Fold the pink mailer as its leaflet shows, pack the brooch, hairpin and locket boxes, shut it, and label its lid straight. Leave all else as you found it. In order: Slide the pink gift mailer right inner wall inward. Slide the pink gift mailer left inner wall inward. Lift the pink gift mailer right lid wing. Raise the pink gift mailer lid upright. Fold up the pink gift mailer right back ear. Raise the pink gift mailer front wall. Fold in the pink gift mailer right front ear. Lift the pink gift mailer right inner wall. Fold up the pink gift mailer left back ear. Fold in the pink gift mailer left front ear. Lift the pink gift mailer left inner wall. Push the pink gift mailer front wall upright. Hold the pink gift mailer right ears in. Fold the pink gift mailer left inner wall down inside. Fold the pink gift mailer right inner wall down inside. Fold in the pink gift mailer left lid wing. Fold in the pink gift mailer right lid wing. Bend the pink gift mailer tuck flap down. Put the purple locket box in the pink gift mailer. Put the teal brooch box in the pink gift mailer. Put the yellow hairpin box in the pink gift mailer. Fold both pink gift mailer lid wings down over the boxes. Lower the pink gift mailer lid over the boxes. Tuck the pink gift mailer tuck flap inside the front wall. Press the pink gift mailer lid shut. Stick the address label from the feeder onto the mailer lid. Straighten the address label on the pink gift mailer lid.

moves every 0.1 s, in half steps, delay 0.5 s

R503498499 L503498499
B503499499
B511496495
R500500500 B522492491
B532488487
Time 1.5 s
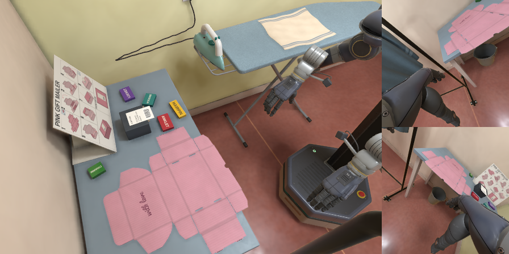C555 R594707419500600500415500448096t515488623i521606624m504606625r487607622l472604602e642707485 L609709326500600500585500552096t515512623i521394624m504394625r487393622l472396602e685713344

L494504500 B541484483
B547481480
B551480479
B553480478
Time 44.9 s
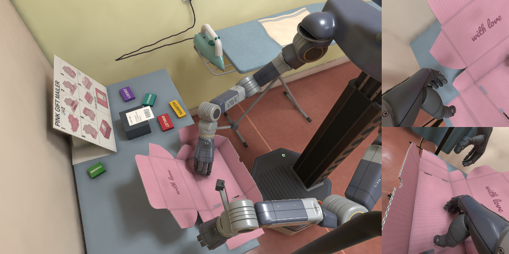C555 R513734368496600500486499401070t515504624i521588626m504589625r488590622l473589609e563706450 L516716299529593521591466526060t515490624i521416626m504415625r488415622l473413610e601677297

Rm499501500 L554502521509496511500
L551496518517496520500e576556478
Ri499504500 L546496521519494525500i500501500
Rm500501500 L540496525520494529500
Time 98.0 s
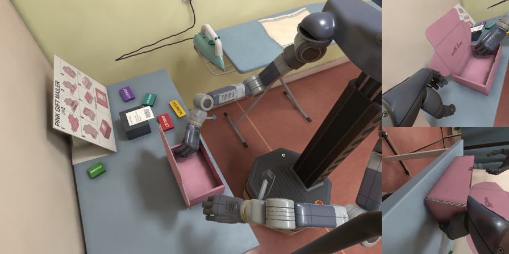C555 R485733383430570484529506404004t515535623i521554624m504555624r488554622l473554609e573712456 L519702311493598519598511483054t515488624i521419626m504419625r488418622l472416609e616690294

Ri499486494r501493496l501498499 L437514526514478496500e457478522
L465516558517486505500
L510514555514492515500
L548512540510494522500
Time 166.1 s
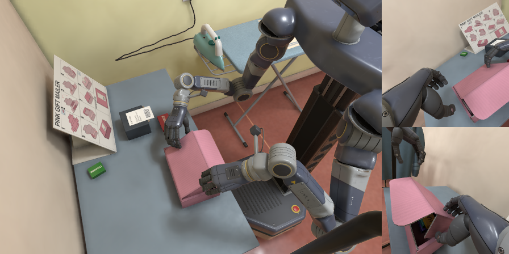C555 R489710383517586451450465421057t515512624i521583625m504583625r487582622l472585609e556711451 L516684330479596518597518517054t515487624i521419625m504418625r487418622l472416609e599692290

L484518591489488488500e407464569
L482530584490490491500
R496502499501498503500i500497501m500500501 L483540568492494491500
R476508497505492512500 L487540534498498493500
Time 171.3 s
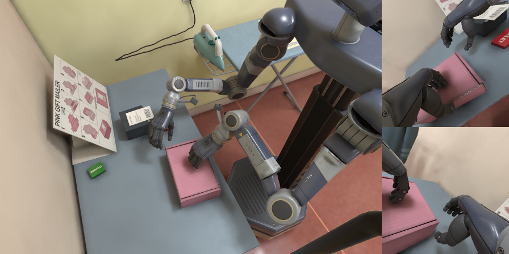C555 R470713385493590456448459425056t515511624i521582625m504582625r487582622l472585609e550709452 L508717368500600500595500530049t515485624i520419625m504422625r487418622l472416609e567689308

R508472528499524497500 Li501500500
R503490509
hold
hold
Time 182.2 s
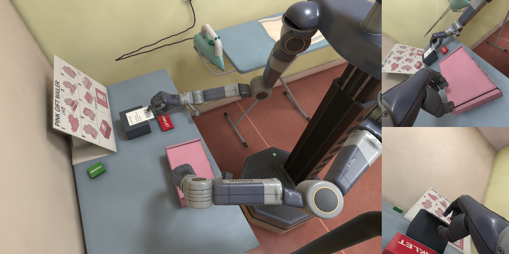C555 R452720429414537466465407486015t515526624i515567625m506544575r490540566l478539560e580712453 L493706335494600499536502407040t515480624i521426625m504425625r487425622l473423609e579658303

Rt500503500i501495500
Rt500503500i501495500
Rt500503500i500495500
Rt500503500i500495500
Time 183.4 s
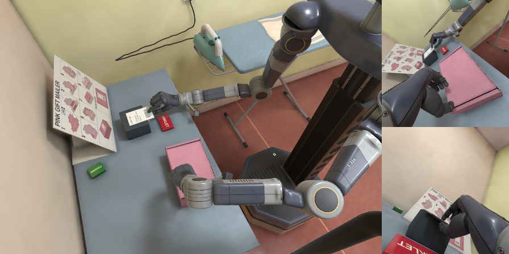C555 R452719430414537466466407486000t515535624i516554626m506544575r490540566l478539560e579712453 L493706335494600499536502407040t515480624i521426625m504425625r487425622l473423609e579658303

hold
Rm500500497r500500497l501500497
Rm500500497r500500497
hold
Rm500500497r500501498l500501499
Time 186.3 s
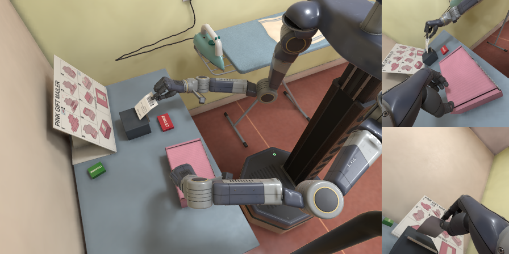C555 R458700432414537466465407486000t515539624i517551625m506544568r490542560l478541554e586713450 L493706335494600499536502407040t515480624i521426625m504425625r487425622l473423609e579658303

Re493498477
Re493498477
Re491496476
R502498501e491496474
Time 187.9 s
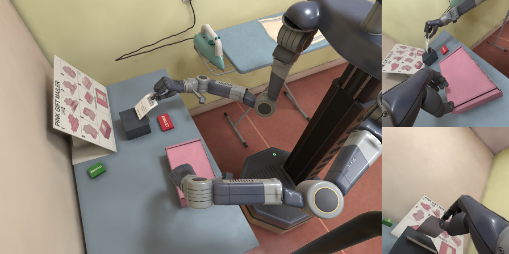C555 R458699432414537466466407486000t515539624i517551625m506544568r490542560l478541554e580709427 L493706335494600499536502407040t515480624i521426625m504425625r487425622l473423609e579658303

R549492431496504501500 L501498498
R560488416493506502500
R562490415493504502500
R561492414495504503500e573464441
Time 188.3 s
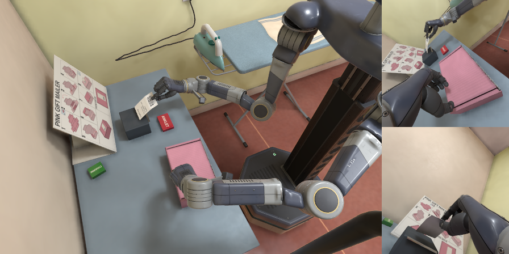C555 R458699432414537466466407486000t515539624i517551625m506544568r490542560l478541554e574704416 L493706335494600499536502407040t515480624i521426625m504425625r487425622l473423609e579658303

R559492414494506505500e566450437
R559492414492504504500
R561492414493504502500
R561492414493504502500
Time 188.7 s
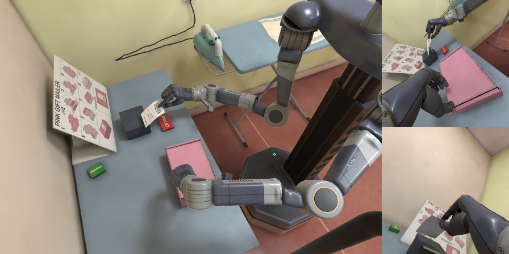C555 R469698418412535467466406491000t515539624i517551625m506544568r490542560l478541554e587702407 L493706335494600499536502407040t515480624i521426625m504425625r487425622l473423609e579658303

R561492414493504502500
R558496416495504503500
R556502415495506503500
R554506414493506502500
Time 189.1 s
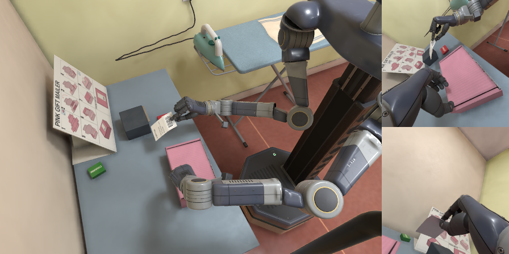C555 R482697399410531469468405497000t515539624i517551625m506544568r490542560l478541554e603692394 L493706334494600499536502407040t515480624i521426625m504425625r487425622l473423609e578658304

R553508418493504502500
R533504449
R511500485499500502500
hold
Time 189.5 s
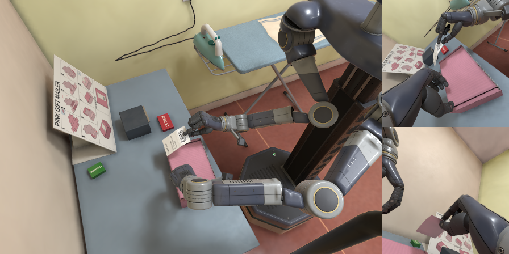C555 R497696377408528472470405503000t515539624i517551625m506544568r490542560l478541554e617673383 L493706334494600499536502407040t515480624i521426625m504425625r487425622l473423609e578658304

hold
hold
hold
hold
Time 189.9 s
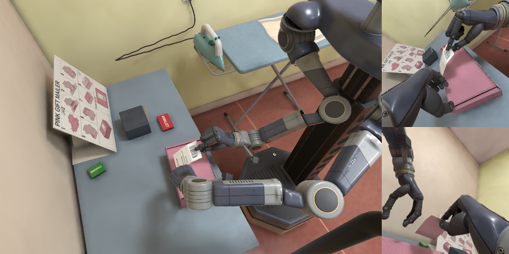C555 R504697365407526473471405507000t515539624i517551625m506544568r490542560l478541554e620666381 L493706334494600500536502407040t515480624i521426625m504425625r487425622l473423609e578658304

R499500504 L503498505
hold
hold
hold
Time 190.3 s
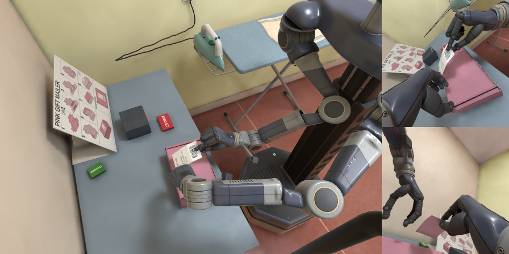C555 R504697365407526473471404506000t515539624i517551625m506544568r490542560l478541554e620666381 L493706334494600499536502407040t515480624i521426625m504425625r487425622l473423609e578658304

R501522503502500501500
R501542503506498502500
R499540504
R501528504
R507524504502500494500e501510504
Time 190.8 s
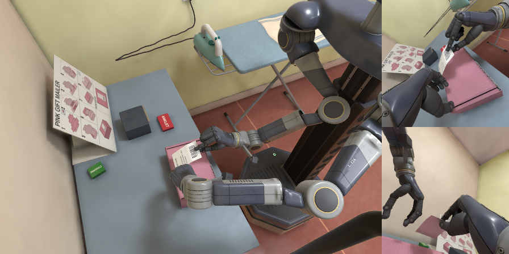C555 R504697365407526473471404506000t515539624i517551625m506544568r490542560l478541554e620666381 L493706335494600499536502407040t515480624i521426625m504425625r487425622l473423609e579658303

R513526504503500490500e509504505
R517528505501500490500
R515528507501500490500
R509516505
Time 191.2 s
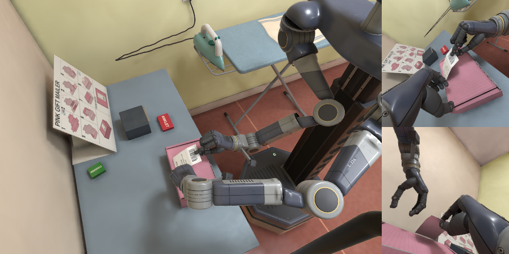C555 R503705366407526473472404503000t515539624i517551625m506544568r490542560l478541554e617671382 L493706335494600499536502407040t515480624i521426625m504425625r487425622l473423609e579658303

R503504503
hold
hold
L492506537
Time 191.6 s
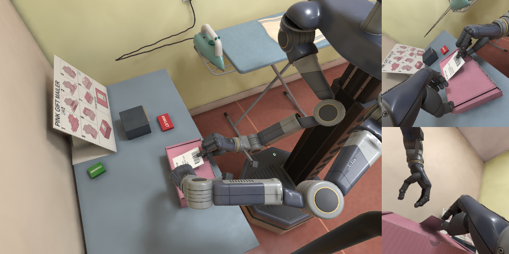C555 R506711366409532473466406502000t515539624i517551625m506544568r490542560l478541554e619672383 L493706335494600499536502407040t515480624i521426625m504425625r487425622l473423609e579658303

R503498503 L484514572e473500533
L481516586e471498539
L481516582
L482528576
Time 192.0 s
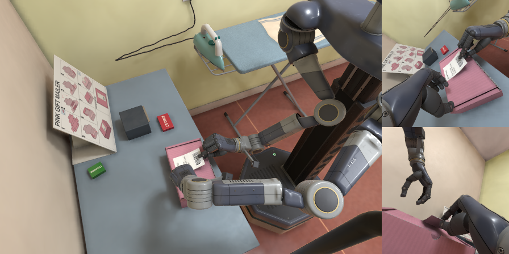C555 R507713367410534473464407502000t515539624i517551625m506544568r490542560l478541554e619672383 L493706335494600500536502407040t515480624i521426625m504425625r487425622l473423609e578658304

L486536565
L494530538
L498520512
L501518503
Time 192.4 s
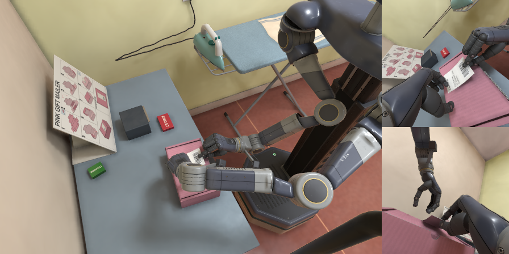C555 R507712367410534473464407502000t515539624i517551625m506544568r490542560l478541554e619671383 L489709349494600499536502407040t515480624i521426625m504425625r487425622l473423609e574658309

Rt501503499i501496499 L504518501
Rt500501500i500499500
Rt500499500i500501500 Lt500499501
Rt500498500i499503500 L503518499t500497500i500501500
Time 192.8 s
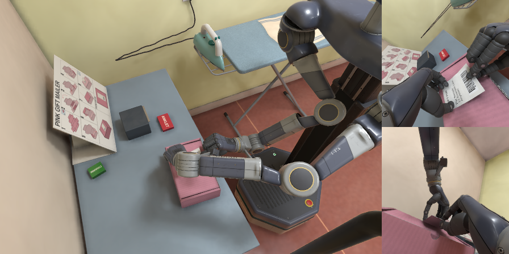C555 R507712367410534473464407502000t515539624i517551625m506544568r490542560l478541554e619671383 L486716360494600499536501407040t515480624i521426625m504425625r487425622l473423609e570661318

R500500500t500497499i499505500 Lt500496500i500502500m500501500
Rt500497500i499507501
Rt501494499i498514501m500500503r500500502l500499502
Rt501494500m500500505r500498503l500498503 Lt500495500
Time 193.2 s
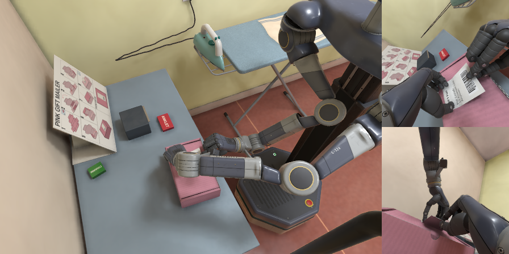C555 R507712367410534473464407502000t515538625i517550625m506544568r490542560l478541554e619672383 L486716360494600499536501407041t515481624i521426625m504425625r487425622l473423609e570661319

Rt501495499i499507499m500500505r500498503l500499504
Rm500500502r500499503l501499503
Rm500500502
Rr500500502
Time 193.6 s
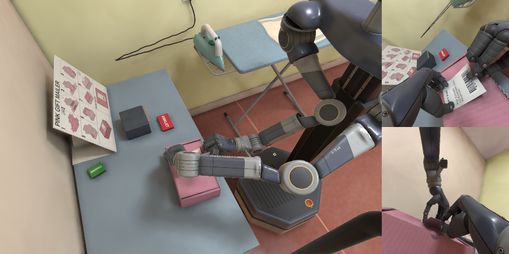C555 R507712367410534474464407502000t515534625i517551626m506544568r490542560l478541554e619672383 L486716360494600499536501407040t515481624i521426625m504426625r487425622l473423609e570661319

Rt502501500l500500501
Rr500501501 Lt500496500m500501500
Rt502502501
R506500502 Li500501500
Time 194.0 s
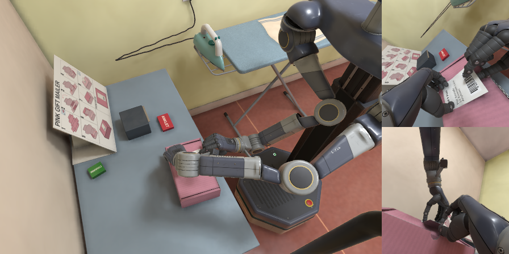C555 R507712367410534474464407502010t514528624i515561625m506544573r490540564l479539559e619672383 L486716360494600499536501407040t515481624i521426625m504426625r487425622l473423609e570661319

R510500503 Lt500497500
R510498503t501502500 Lm500499500
R513498504 Lt500498500
R519498506t501503499
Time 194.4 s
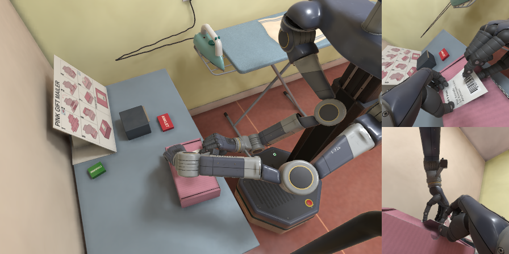C555 R507712367410534473464407502009t515529624i515561625m507544574r490540566l479539560e619672383 L486716360494600499536501407039t515481624i521427625m504427625r487425622l473423609e570661319

R522498509t500502500
R520500509t499502500 Lt500497500
R518500508 Lt500496500m500501500
R511500506
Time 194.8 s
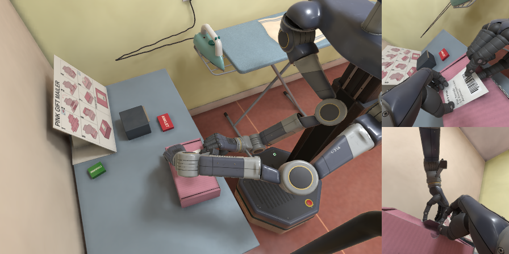C555 R508713367410534474464407502009t515528625i515561625m507544574r490541566l479539560e620671383 L486716360494600499536501407040t516481624i521427625m504427625r487425622l473423609e570661319

R503500503 Li500502500
hold
Lt500497500i500501500
Lt500498500m500499500
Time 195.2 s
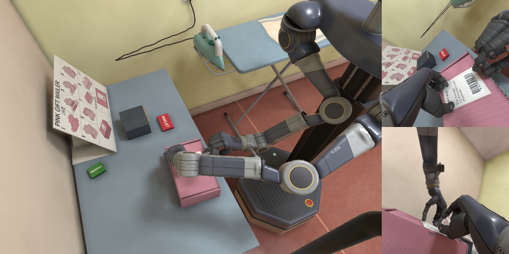C555 R513712368410534473464407502006t515532625i515561625m507544574r490541566l479539560e623670384 L486716360494600499536501407040t515481624i521427625m504426625r487425622l473423609e570661319

hold
R498502499
hold
Lt500497500
Lt500496500
Li500501500m500501500
hold
R507494519t500492500i500508500 L508510500
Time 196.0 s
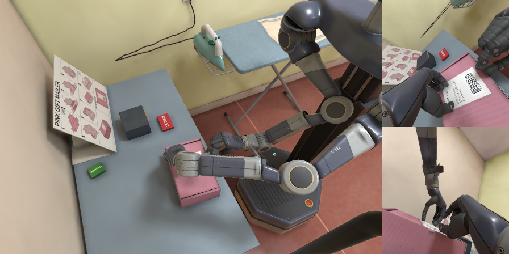C555 R514712369410534473464407502006t515532625i515561625m507544574r490541566l479539560e624670384 L486716360494600499536501407040t515481624i521427625m504426625r487425622l473423609e570661319

R520480550t500483500i500517500 L516494503
R515472574t500479500i500521500e534502517 L529484507t501498500m500499500
R489472582e515520519 L540482513e521502459
R469474585e495534517 L540494513t500503500i500498500
R462474582e486540517 L527510508
R459476584e483546520 L513520504
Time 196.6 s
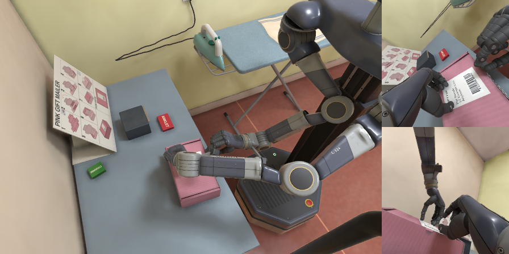C555 R515712371410534473464407502012t515528625i515566625m507544574r490541566l479539560e625669385 L487716360494600499536501407037t514479624i521427625m504427625r487425622l473423609e570661318

R461476584t500499500e478552524 L505522504
R471480564e481540521 L502514501
R488492530 L502514501
R498500508 L508506502
